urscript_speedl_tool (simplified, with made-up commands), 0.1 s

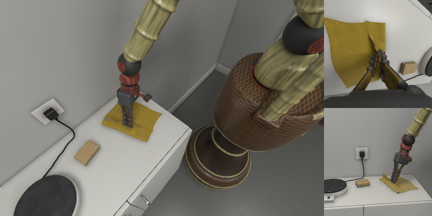R -146 658 354, -12 94 -32, -34 -35 -87, 2. Camera 703, 0 84 55, 100 0 0

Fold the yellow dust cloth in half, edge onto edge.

speedl(in_tool([0.001, -0.153, -0.043, -0.27, 0.01, 0.00]), a=5)
rq_move(255)
